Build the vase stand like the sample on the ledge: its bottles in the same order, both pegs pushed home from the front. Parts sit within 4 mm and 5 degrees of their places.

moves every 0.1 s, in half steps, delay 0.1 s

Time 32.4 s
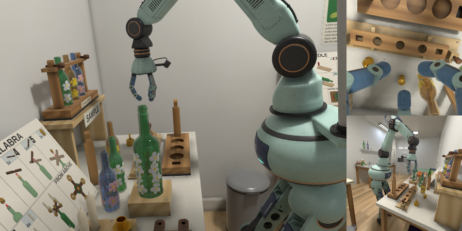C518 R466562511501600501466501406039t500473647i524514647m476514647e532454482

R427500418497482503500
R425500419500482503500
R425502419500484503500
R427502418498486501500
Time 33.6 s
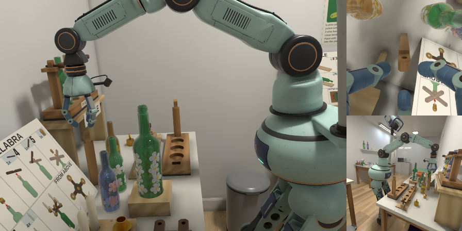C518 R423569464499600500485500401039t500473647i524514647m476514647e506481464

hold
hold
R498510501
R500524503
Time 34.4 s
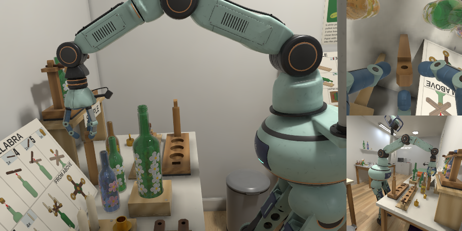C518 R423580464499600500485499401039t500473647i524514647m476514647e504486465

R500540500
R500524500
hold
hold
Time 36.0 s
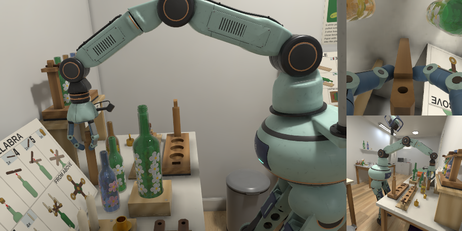C518 R423588464499600500485499401019t500481646i515509645m486508645e502489465

Ri495496498m503498499
Ri495495497
R500494500t500505498m504497498
R500484500
R505464503
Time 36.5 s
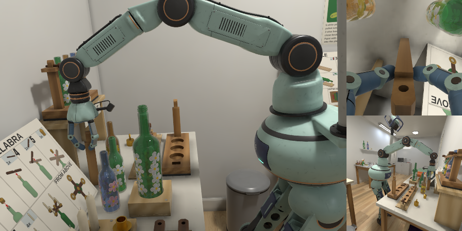C518 R423587464499600500485499401019t500481646i515509646m486508646e503488465

R518442509500502500500i495494498
R537434519499506498500t500506498i495494497m505497498
R560436531496510495500t500507497i494493496m506497497
R575446539494512492500i493493496
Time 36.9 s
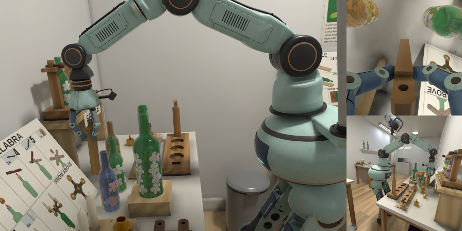C518 R429575467499600499482499402019t500481646i515509646m487508645e510475467

R580456543495514491500
R586464543495516491500m505497498
R588468544494516489500
R593474540494516489500
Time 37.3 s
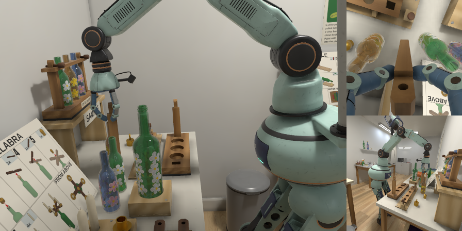C518 R447566476504600494471496404018t500481646i515509646m487508645e522461472

R593482534495516491500
R598488527495518491500
R600494521494516489500
R600510513494516489500
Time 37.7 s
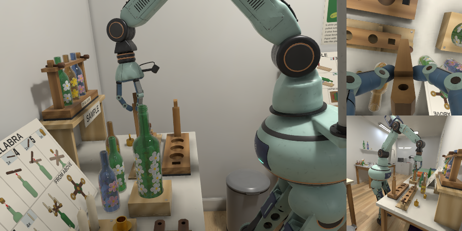C518 R468562483509599489459494409018t500481646i515509646m487508645e534451475

R594528507495514491500
R573544504495510494500
R549558503496506495500
R524556501499504496500
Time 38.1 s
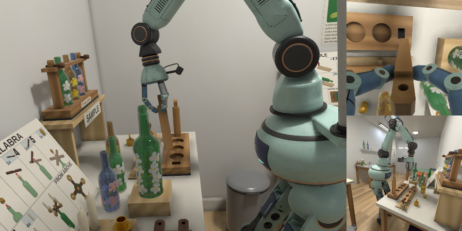C518 R487570484512598484450492414018t500481646i515509646m487508645e537449477

R510540499
R503520500
R500508500
hold
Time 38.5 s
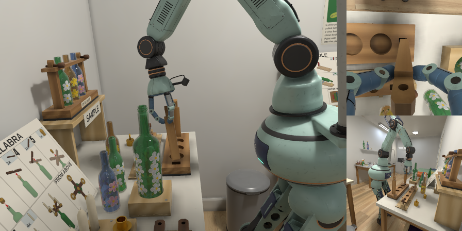C518 R489577484514598484449493414018t500481646i515509646m487508645e534451478

Ri493492496m504497498
hold
R500502500500502500500
R500506500500504497500
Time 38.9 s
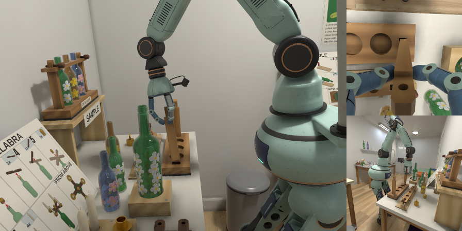C518 R489577484514598484449493414018t500481646i515508646m487508645e534451478

R499510498499504496500
R497510500500504497500
R497510500
R500508500500500500500
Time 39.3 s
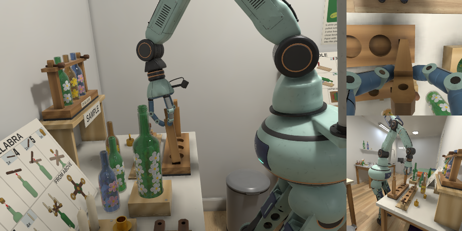C518 R488580484515597483446494416018t500481646i515508646m487508645e532453478

R498506501
R497502503
R497500505m503497498
R497500505
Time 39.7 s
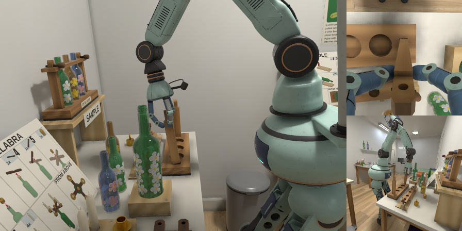C518 R488581485515597483447494416018t500481646i515508646m487508645e531453478

R495500504
R498500501501500502500
R502500499503500503500
R505500493505500503500
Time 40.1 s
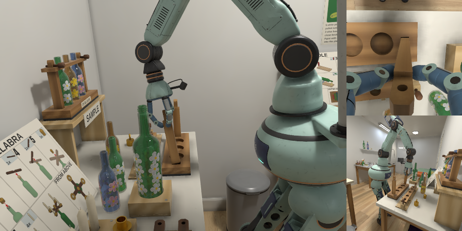C518 R487581485515598484447494416018t500481646i515508646m487507645e531453478

R506500492507500505500
R507500489507500505500
R508500491507500505500
R508500491507500505500t501507497m503498498
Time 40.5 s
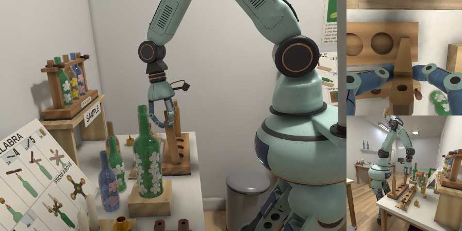C518 R488581483511599488447496415018t500481646i515508646m487507645e534451476

R508500491507500505500
R507500489507500505500
R508502491507500505500
R506502492507500505500
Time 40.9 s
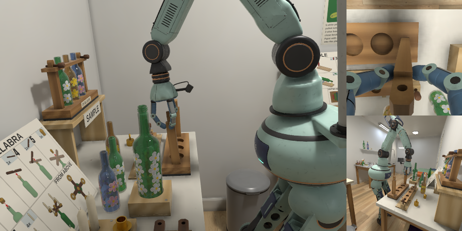C518 R490581481507599493447498415018t500481646i515508646m487507645e536449474

R506502492507500505500
R508502491505500503500
R508504491505500503500
R506506492505500503500t501507497m502498499
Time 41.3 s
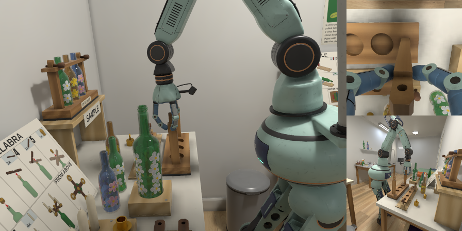C518 R492582480504600498447500415018t500481646i515508646m487507645e537448472

R505506493505500503500
R503508495
R503510495
R502510499
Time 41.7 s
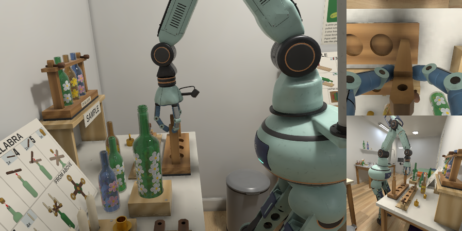C518 R492584478502600501447502415018t500481646i515508646m486507645e537448471

R500510500
R500512500
R500510500
hold
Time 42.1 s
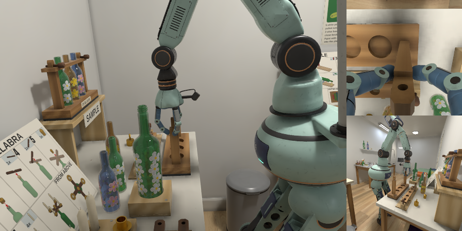C518 R493586478503600501447502415018t500481646i515508646m486507645e535450471

hold
R500500500t501506497i494493496m502499499
Rt500503499i497497498m501500500
Rt500499500i501500500m499500500
Rt500497500i502501500m498501500
Rt500496500i504502500m496502500
Rt500493500i507504500m493504501
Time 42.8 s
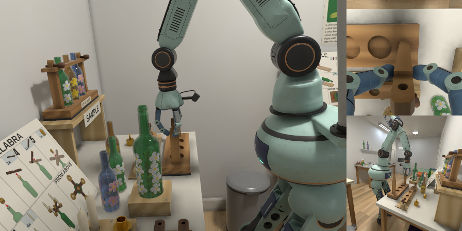C518 R492586478502600501447502415022t500478646i516509646m485508645e535450471

Rt500495500m493505501
Rm494504501
hold
hold
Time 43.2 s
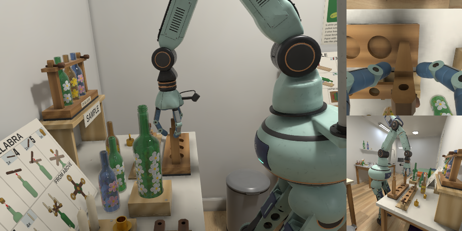C518 R492586478502600501447502415036t500473646i523513646m478513646e535450471

hold
hold
hold
hold
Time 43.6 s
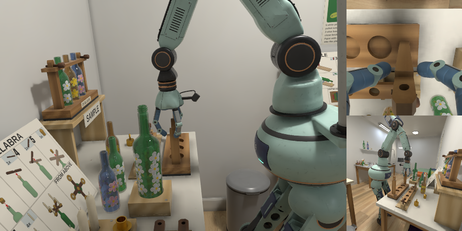C518 R492586478502600501447502415037t500473646i523513646m477513646e535450471

hold
hold
R500488500
R500472500
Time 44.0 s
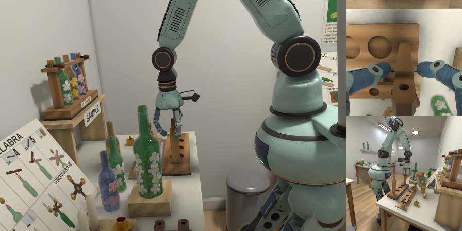C518 R493586478503600501447502415037t500473646i523513646m477513646e536449471

R500448500
R500428500
R495422497
R485430492500498500500
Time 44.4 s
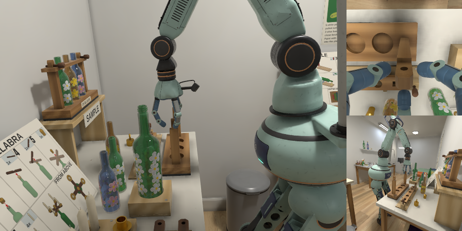C518 R492573478502600501447502415037t500473646i523513646m477513646e546443469

R456448479500494500500
R432470465498492501500
R416488455500488503500
R411500452500486503500
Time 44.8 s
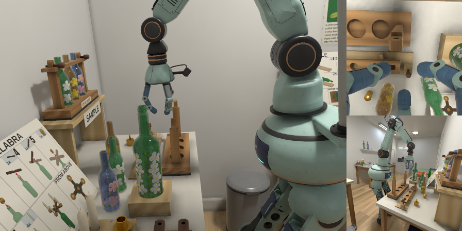C518 R482563473501600501451501413037t500473646i523513646m477513646e544444467

R409506451498486504500
R409506451498486504500
R407508450500488503500
R411512452498492501500
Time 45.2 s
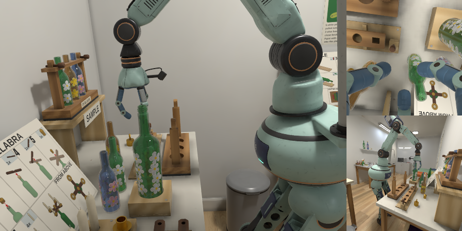C518 R461564461500600501461500408037t500473646i523513646m477513646e530453463

R427524462
R446534472
R469536484500500503500
R491530495
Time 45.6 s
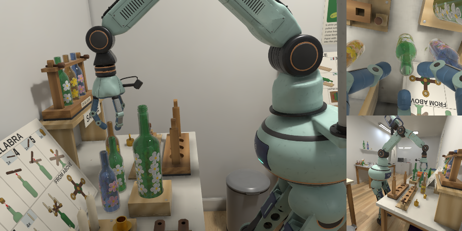C518 R446570454500600500463500407037t500473646i523513646m477513647e520463460

R500516500
hold
hold
R500508500
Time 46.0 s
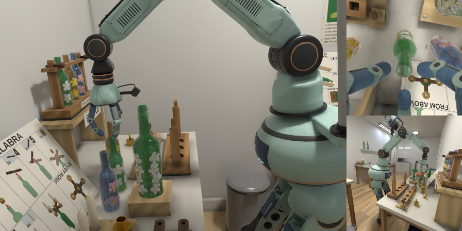C518 R446573454499600500463500407037t500473646i523513646m477513647e519463460

R500518500
R500530500
R500536500
R500532500
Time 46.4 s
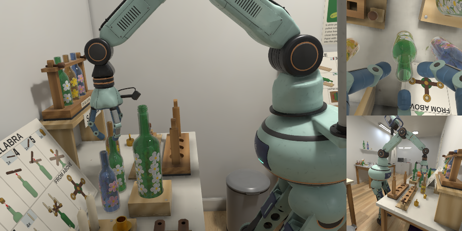C518 R446577454499600500463500407037t500473646i523513646m477513647e517466460

R500522500
hold
hold
Rt500506500i496498500m505497500
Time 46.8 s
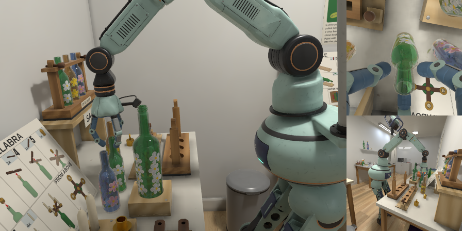C518 R446581454499600500463499407037t500473646i523513646m477513647e516467460

Rt500512500i490495500m510494500
Rt500512500i490495500m510494500
Rt500502499i497498499m504498499
Rt500507497i491494495m510494495
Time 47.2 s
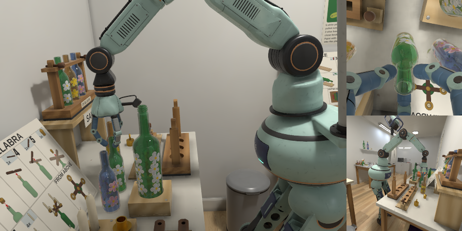C518 R446581454499600500463499407020t500483647i516510647m484509647e516467460

Rt500513493i484490490m516491490
R500500500t500516492i481489489m519489488
Rm518490489
hold
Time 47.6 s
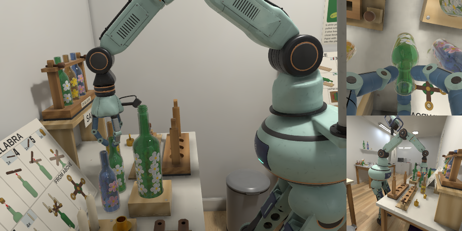C518 R446581454499600500463499407017t500484646i515509645m486508645e516467460

Rt500514493
hold
R500498500
R500486500
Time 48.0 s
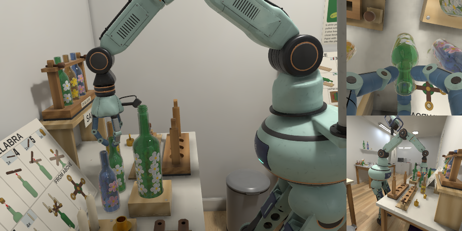C518 R446581454499600500463499407017t500484645i515509645m486508645e516467460

R501472502
R504446507
R508426516
R520416533
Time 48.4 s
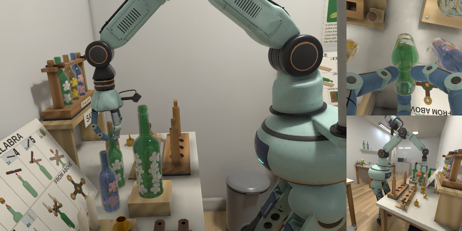C518 R446573455499600500463499407017t500484645i515509645m486508645e521462461

R531422553
R539436569
R547452581
R553466586
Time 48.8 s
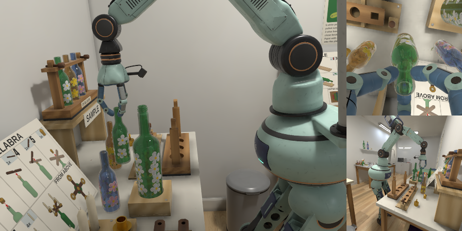C518 R454558467498600500463499407017t500484645i515509645m486508645e532452467

R556476586
R562484581
R570490572
R583498559
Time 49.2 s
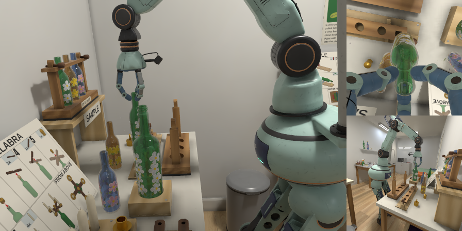C518 R467553485498600500463499407017t500484645i515509645m486508645e542445472

R591510541
R595528520
R588542505499500498500
R565558500
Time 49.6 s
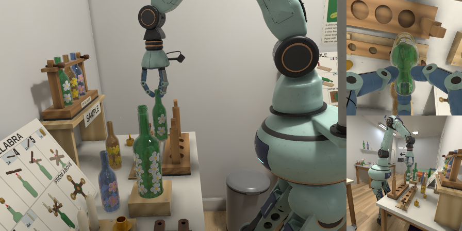C518 R487557493498600500463499407017t500484645i515509645m486508645e553440473

R538564499
R517552499502500499500
R507532499i483489490m517489490
R502514499
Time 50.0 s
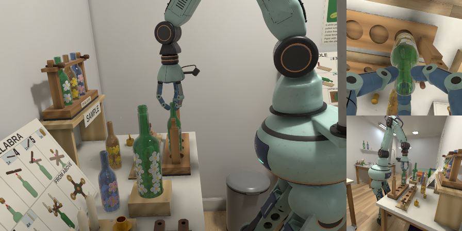C518 R494569493499600499463499407017t500484645i515509645m486508645e549442474

hold
R500500500
hold
hold
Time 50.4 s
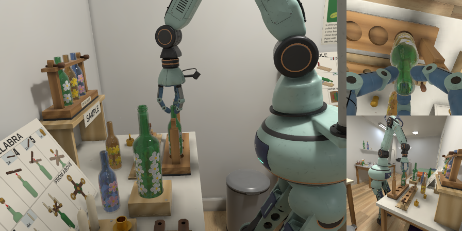C518 R495571493499600500463499407017t500484646i515509645m486507646e548442474

R500504500
R500508500503500500500
R499510498
R499508498
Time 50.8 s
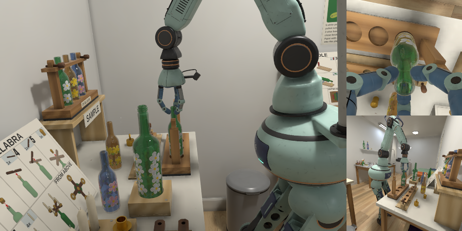C518 R495572493499600501463500407017t500484646i515509645m486507646e547443474

R500508500
R501508502
R500508500
R500508500
